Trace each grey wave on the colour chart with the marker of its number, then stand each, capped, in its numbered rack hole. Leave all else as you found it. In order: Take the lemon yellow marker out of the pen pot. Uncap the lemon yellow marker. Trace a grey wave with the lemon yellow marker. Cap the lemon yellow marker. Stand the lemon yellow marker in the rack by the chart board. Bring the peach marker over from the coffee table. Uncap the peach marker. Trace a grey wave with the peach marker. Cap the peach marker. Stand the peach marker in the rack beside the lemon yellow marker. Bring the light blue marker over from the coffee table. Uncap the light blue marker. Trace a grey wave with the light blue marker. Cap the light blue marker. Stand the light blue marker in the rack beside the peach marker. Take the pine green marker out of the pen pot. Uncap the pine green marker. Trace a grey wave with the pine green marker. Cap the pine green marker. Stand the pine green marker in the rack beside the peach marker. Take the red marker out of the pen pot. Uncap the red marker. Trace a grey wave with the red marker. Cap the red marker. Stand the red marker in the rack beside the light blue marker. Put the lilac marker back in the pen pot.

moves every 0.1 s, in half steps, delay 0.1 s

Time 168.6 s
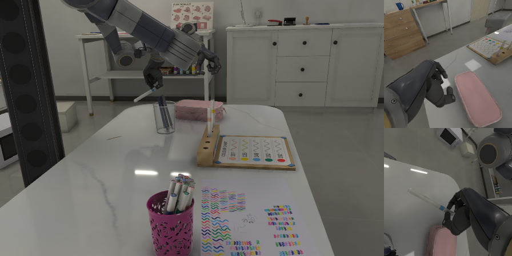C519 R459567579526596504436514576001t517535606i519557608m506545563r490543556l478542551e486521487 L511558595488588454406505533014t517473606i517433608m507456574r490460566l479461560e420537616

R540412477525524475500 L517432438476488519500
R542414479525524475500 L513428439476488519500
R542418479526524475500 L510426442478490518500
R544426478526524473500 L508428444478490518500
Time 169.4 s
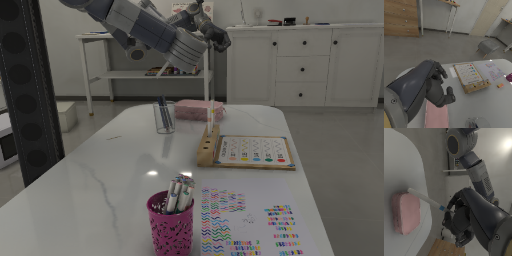C519 R481533571567571522473495596001t517535606i519557608m506545563r490543556l478542551e490520471 L516530571478564427403489520014t517473606i517433608m507456574r490460566l479461560e433531617

R552454478531530467500e486524477 L499496496
R552460478531530467500 L498498501500500500500
R554470478531530467500
R555486480531530467500
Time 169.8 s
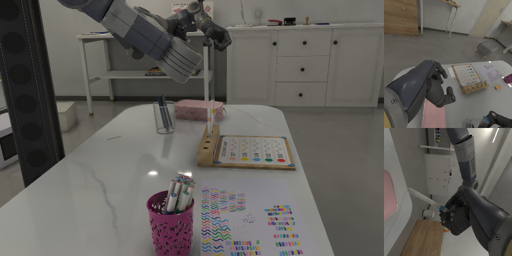C519 R494523566586548519493476597001t517535606i519557608m506545563r490543556l478542551e486526465 L517529570477563426403488519014t517473606i517433608m507456574r490460566l479461560e434530617

R555500480531528467500
R555506480531528467500e467532484
R553508482531530467500t500504499e474524496
R551508483531528469500e482518509
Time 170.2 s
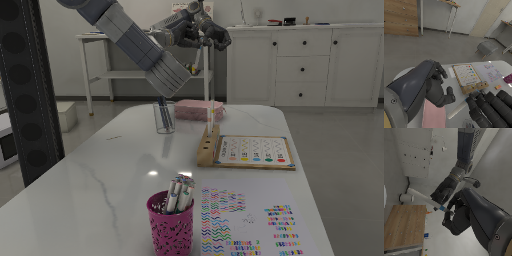C519 R507523561597523506505454589001t517535606i519557608m506545563r490543556l478542551e478534461 L516529570477563426403488519014t517473606i517433608m507456574r490460566l479461560e434530617

R545506484528524472500
R534504487521518478500
R521500493513512486500
R509498496507506494500
